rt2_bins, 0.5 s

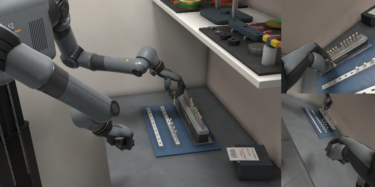R 442 -19 158, 1 0 -100, 46 89 0, 0, tips 36 77 95, 30 110 121, 6 41 65, -13 37 59. L 464 456 150, 4 2 -100, -81 -58 -4, 7, tips 23 -42 123, 24 -55 124, 6 -76 125, -15 -76 121. Base. Camera 890 -783 804, -38 81 -44, 91 41 -4

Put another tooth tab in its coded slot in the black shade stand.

0 128 128 128 128 128 128 255 128 128 128 128 128 128 128 128 128 128 128 128 158 179 125 128 128 128 255 128 128 128 128 128 128 128 128 128 128 128 128 128 128 128
